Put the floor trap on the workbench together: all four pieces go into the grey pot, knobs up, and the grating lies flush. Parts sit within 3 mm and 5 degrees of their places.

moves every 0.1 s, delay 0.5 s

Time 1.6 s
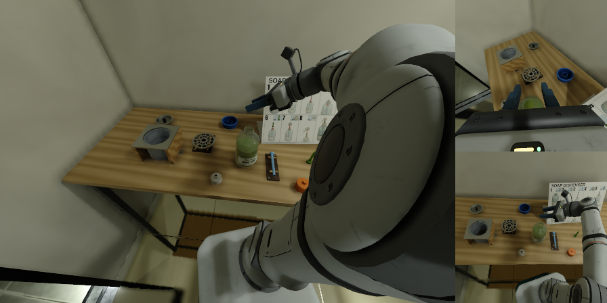C546 R516568370431564534548506588042e528513264

R482529544494500485500
R485531545494500485500
R487532544494501485500
R489533543494501486500
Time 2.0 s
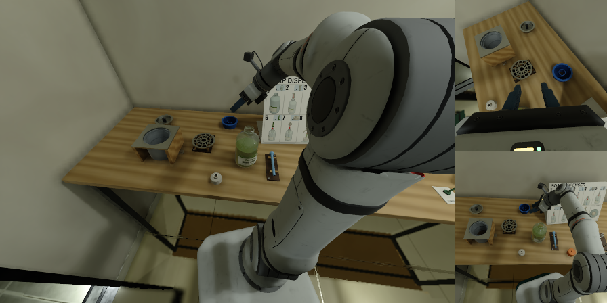C546 R506581388448582524547504588042e531513284

R492533542494500487500
R495533539495500488500
R497529529497500491500
R498522518498500494500
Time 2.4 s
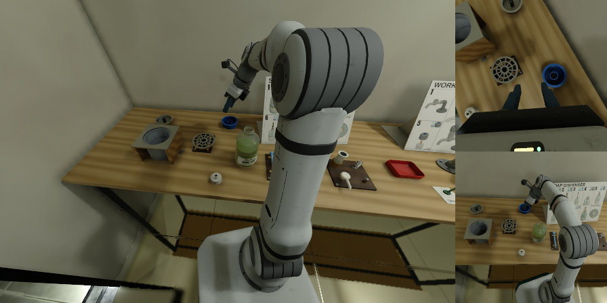C546 R500594407468594515547502588042e527519308

R499513508
R500507503
R501503500
hold
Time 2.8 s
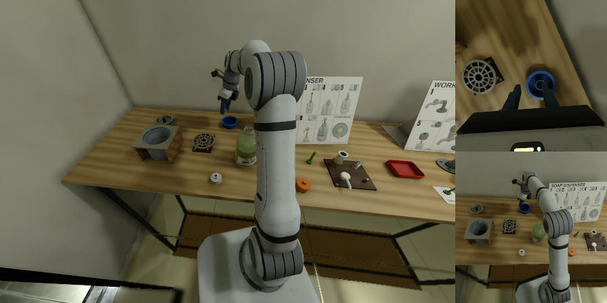C546 R497608423485599507547501588042e521531329

R500500500
hold
hold
R506505499
